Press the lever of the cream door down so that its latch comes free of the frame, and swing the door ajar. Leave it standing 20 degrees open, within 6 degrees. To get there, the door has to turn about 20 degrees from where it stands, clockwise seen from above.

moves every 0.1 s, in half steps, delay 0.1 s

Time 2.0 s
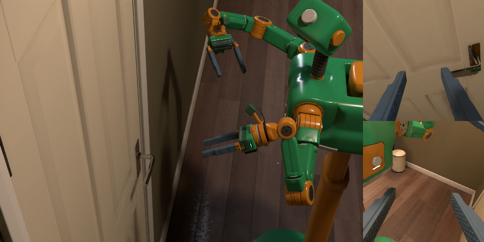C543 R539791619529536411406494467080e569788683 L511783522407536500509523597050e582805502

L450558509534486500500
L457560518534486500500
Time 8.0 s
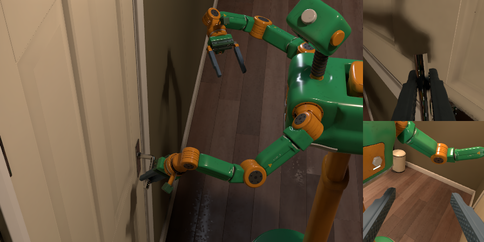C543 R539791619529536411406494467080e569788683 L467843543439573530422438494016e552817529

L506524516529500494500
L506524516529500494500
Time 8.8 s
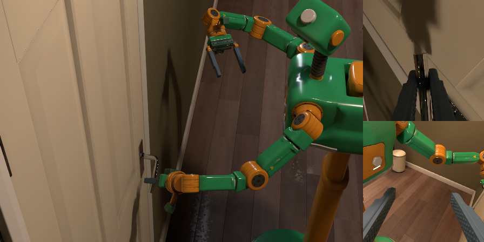C543 R539792619529536411406494467080e569788683 L471848547444561555419447475016e553819529

L553492473470510505500
L561488466467512507500
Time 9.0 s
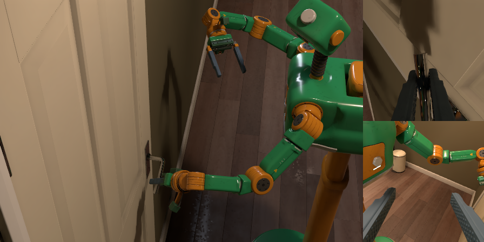C543 R539792619529536411406494467080e569788683 L476847545444566551419444483016e557821526

L567486464467514507500e545510467
L568486463470514508500e545506469
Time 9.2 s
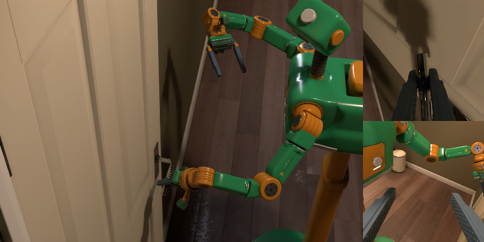C543 R539791619529536411406494467080e569788683 L483845541444570545420440494016e562823522

L567488461472514508500e548502470
L566490460474514507500
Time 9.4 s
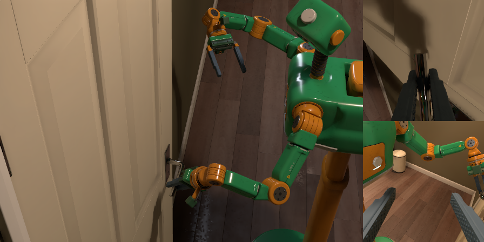C543 R539791619529536411406494467080e569788683 L491843537444573540422437505016e568824518

L566492460477512504500
L560494459483512504500
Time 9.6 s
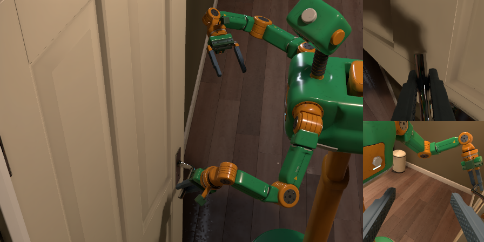C543 R539791619529536411406494467080e569788683 L498841533444575535425436515016e575824514

L556496460485512505500
L550498463489510502500
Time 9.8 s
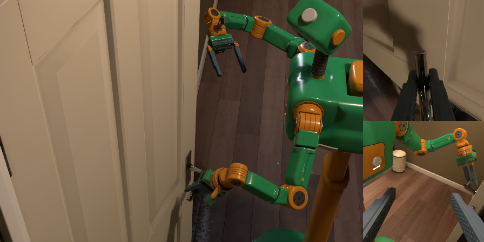C543 R539791620529536411406494467080e569788682 L505840530444575534427435523016e580824512

L544502465491508502500
L535502467493506501500
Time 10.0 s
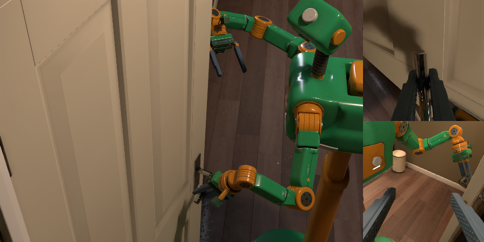C543 R540791619529536411406494467080e569788682 L511840527444576534429435529016e585824511

L528502471493504501500
L520500475493502504500
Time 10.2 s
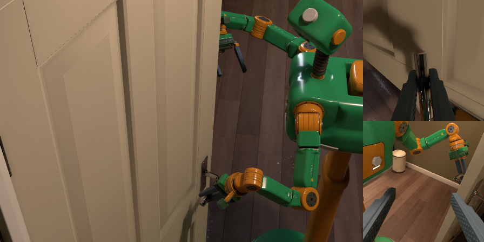C543 R540791620529536411406494467080e569788682 L515839524445576534431436532016e588824511

L515500477493502504500
L508500482494500502500
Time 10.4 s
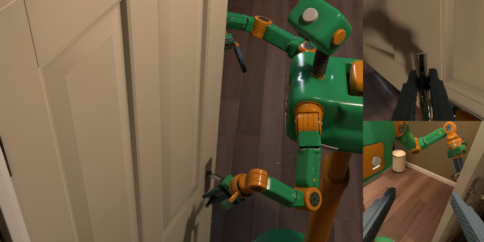C543 R540791620529536411406494467080e569788682 L518839523444576533432435535016e590825511

L503500485494500502500
L500500487
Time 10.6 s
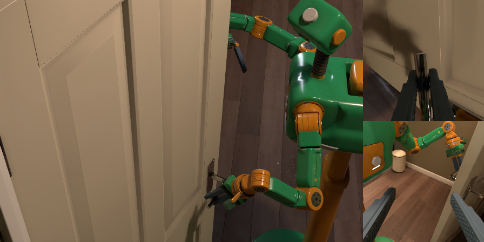C543 R540791619529536411406494467080e569788682 L519838522444576532433435536016e591825511

L497500490496498501500
hold
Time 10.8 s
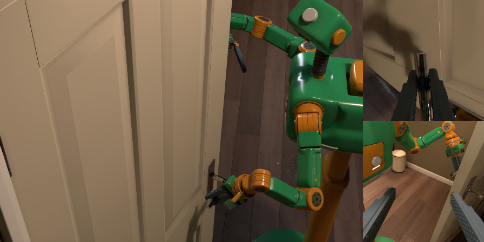C543 R539791620529536411406494467080e569788682 L519839522444576532433436537016e592825511

L497500490
L497500490498500501534
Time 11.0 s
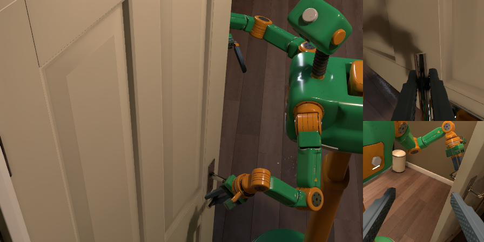C543 R539791619529536411406494467080e569788682 L519839522444577531433436537016e592825511

L498500489
L502500493
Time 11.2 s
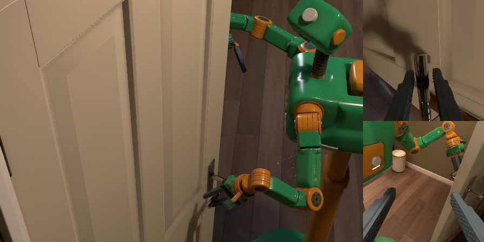C543 R539791619529536411406494467080e569788682 L518838521444577531433436537037e592825511

L506496498
L508492501
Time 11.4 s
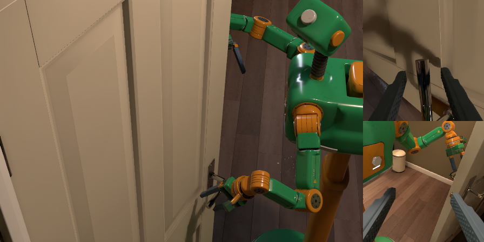C543 R539792618529536411406495467080e569788682 L518839520444577531433436537050e592825511

L514484498
L522474492498500501530e512484487
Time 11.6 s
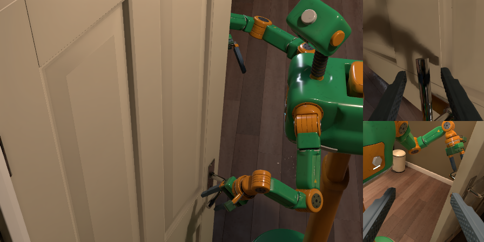C543 R539791619529536411406494467080e569788683 L519837520443577531433436537050e592825511

R502500499 L540458479500498500500e527468477
L559440468e536458472
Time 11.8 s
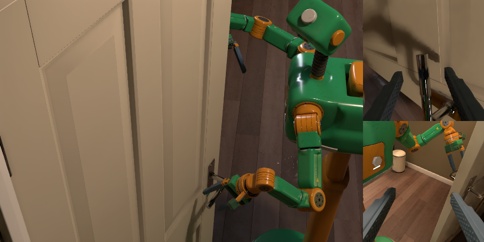C543 R539792619529536411406494467080e569788683 L522834518443576530433436537071e593823510

L568436463e537456476
L568440466e537458482
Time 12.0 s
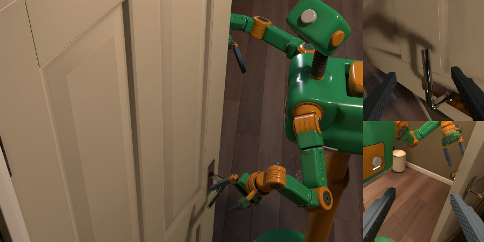C543 R539791618529536411406494467080e569788682 L529827514443576530433435537080e598819507

L553458476e529466488
L532476485e520476493
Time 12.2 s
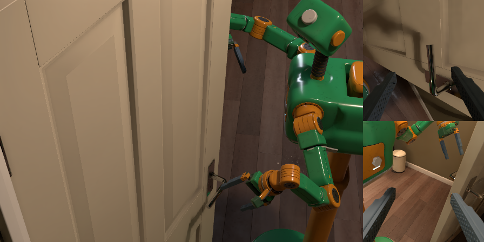C543 R539791618529536411406494467080e569788682 L536821511443576530434435537080e602815505

L515488493499500498500
hold
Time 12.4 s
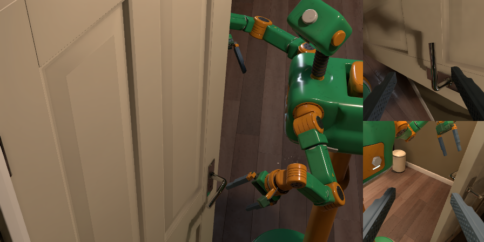C543 R539791619529536411406494467080e569788682 L539819509443576531434435537080e604812504

R503500503
hold
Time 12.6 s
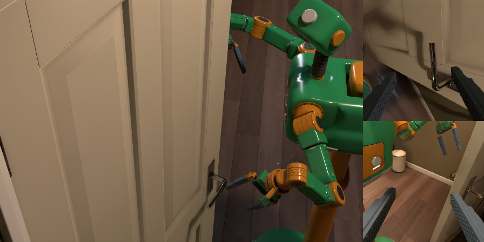C543 R539792618529536411406494467080e569788682 L539819509443577530433436537080e604812504

hold
hold
hold
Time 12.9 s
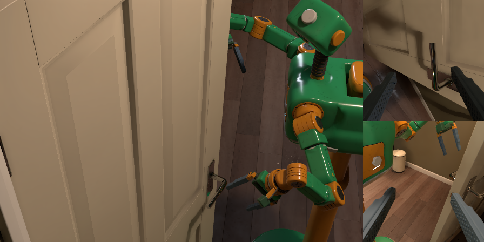C543 R539791619529536411406494467080e569788682 L539819509443577530433436537080e604812504

hold
hold
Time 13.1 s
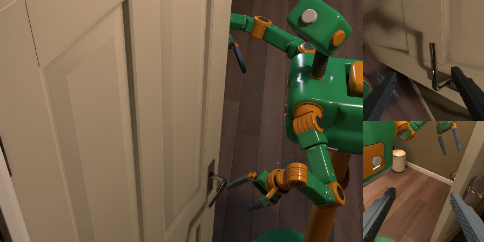C543 R539791619529536411406494467080e569788682 L539819509443577530433436537080e604812504

hold
hold
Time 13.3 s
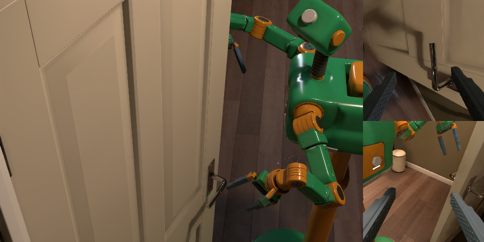C543 R539791619529536411406494467080e569788682 L539819509443577530433436537080e604812504

hold
hold
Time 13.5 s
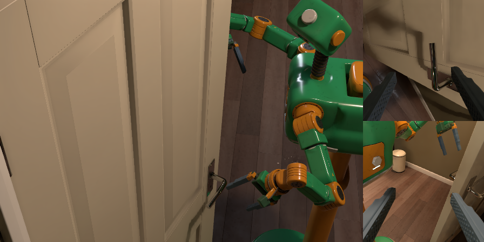C543 R539791619529536411406494467080e569788682 L539819509443577530433436537080e604812504

done
